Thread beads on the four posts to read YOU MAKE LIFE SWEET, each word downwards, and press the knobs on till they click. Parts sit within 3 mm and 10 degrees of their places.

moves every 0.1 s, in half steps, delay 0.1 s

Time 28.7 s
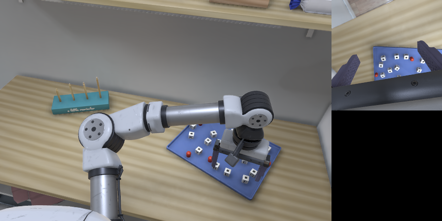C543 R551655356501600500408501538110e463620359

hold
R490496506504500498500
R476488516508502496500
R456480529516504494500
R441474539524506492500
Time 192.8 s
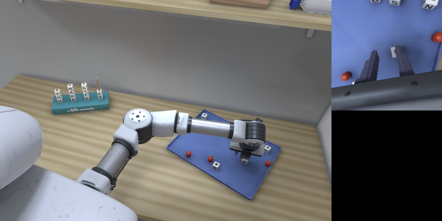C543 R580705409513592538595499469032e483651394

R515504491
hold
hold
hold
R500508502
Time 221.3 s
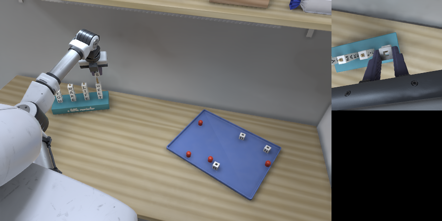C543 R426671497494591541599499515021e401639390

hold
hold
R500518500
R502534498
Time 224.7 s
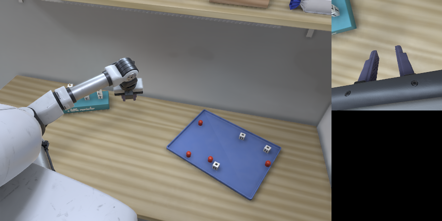C543 R470684463494591541599499515032e399644390

R590532432
R590532434
R588534432
R588534432
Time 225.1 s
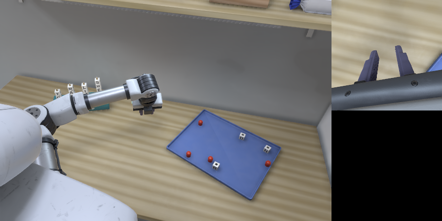C543 R489691448494591541599499515032e408646394

R590532432500502498500
R590532432e569518525
R590532432e575524524
R588532434e579520521
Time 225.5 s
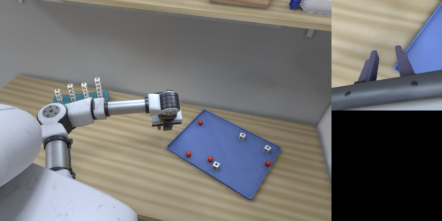C543 R507698434495591541599499514032e422649399

R582530437
R572526445
R559522453
R543516466
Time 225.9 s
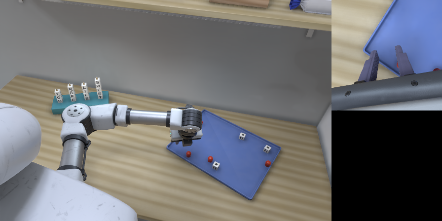C543 R523704421495591541599499514032e437652402

R529510479
R514504489
hold
hold
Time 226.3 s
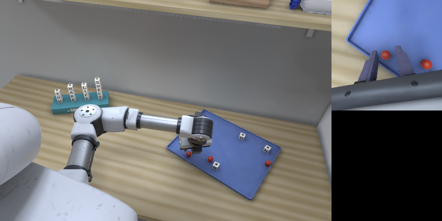C543 R528705417495591540599499514032e441653402

hold
R498500500500508500500
R498500500500514500500
R498500500500520500500
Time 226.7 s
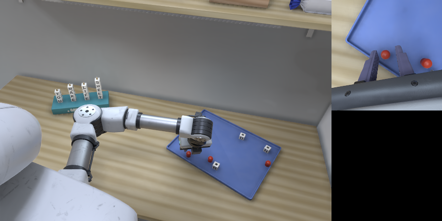C543 R528705417498591541600499509032e439652402

R498500498500526500500
R497500496500530500500
R495500497500528500500
R498500498500522500500
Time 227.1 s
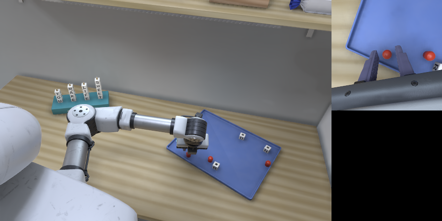C543 R528705417505591541599499490032e434652402

R498500498500518500500
R500500498500514500500
R498500500498510500500
R498500500
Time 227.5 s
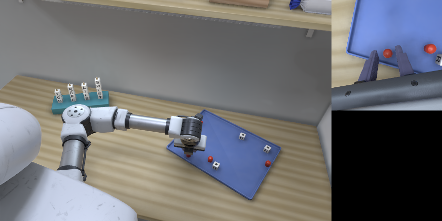C543 R527705417510591540598499479032e431652401

hold
hold
hold
R500510500
R502520500
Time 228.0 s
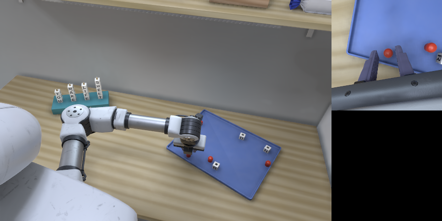C543 R527706417510591539598499479032e431652401

R502528500
R500530500
R498524500
R498516500
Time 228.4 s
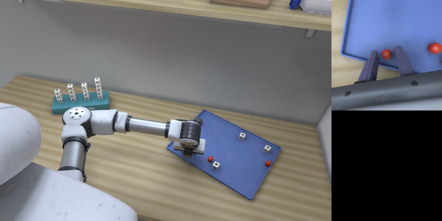C543 R527711417510591539598499479032e431655401

R500508500
hold
hold
R500500500502500500468
hold
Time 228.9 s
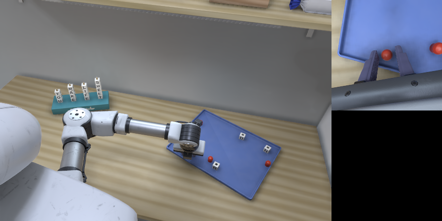C543 R527713417510591539598499479032e431656401

R500500500500500500500
hold
hold
hold
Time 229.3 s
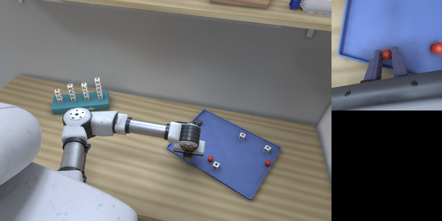C543 R527713417510591540598499479019e431656401

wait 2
R500476500
R498454500
R485440507
R466442516
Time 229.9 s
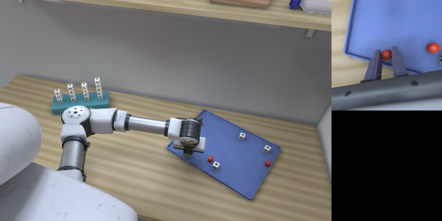C543 R526705417510591540598499479019e430652401

R438450531500496500500e441484486
R412462544500494500500
R399472550500492500500
R397474552500492500500
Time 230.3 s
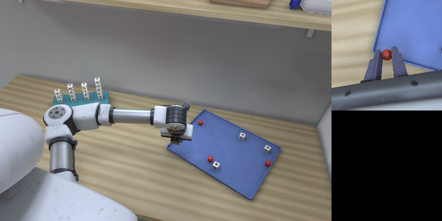C543 R510696425509591540598499482019e415649397

R397482550500492502500
R395482553500492502500
R395482553500492500500
R395482551500492500500
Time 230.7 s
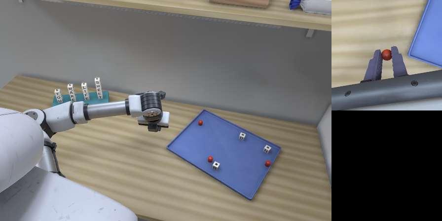C543 R488692436506591541599499488019e398648389

R397482550500492500500
R397482552500492500500
R397482552500492500500
R395482551500492502500
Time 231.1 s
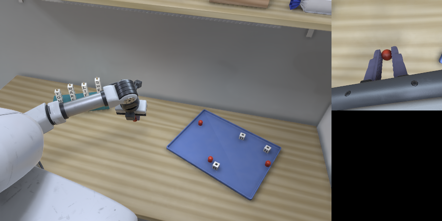C543 R467688447504591541600499493019e386647380

R395480551500492502500
R397480550500492500500
R397482552500492500500
R397482552500492500500
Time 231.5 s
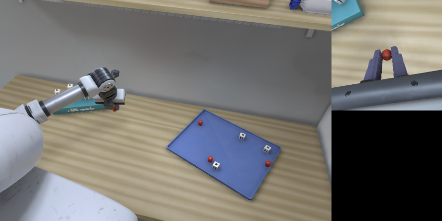C543 R445684458501591541600499499019e379647373

R395482551500492500500
R395480551502492500500
R397480550502492502500
R397480550500492502500
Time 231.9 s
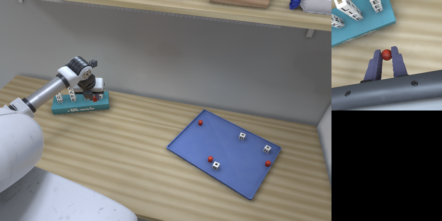C543 R424680468499591541600499505019e376646370

R397482550500492500500
R397482552500492500500
R399482550502492502500
R405484547502492502500
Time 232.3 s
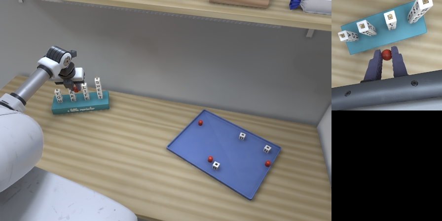C543 R402676479496591541599499510019e378644371

R418494541500494502500
R431506536500494500500
R440520531
R446530528500496502500
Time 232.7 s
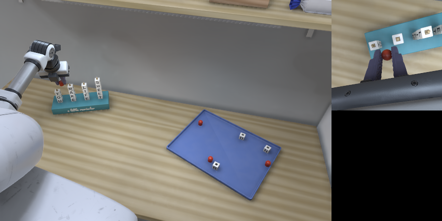C543 R387677487495591541599499514019e381644375

R459530521500496502500
R474522515
R485510507
hold
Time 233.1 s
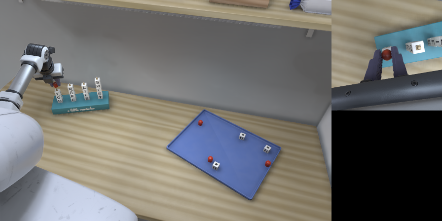C543 R380682490494591541599500516019e383646377

hold
hold
hold
R502508498
R502518498
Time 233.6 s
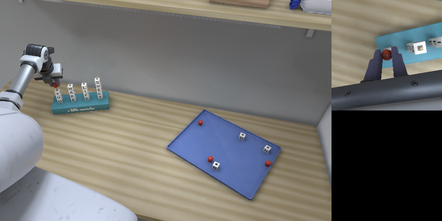C543 R380682490493591541599500516019e383646377

R500522500
R500518500
R500514500
R500514500
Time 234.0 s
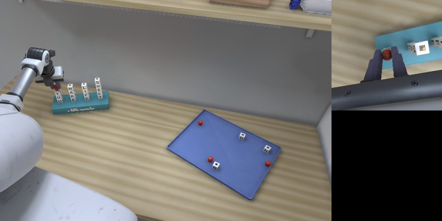C543 R380686490493591541599500516019e382648377

R500516502
R500518502
R500524502
R500530502
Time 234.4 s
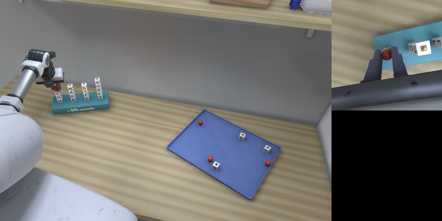C543 R380687490493590542599500516019e382649377

R500532502
hold
hold
hold
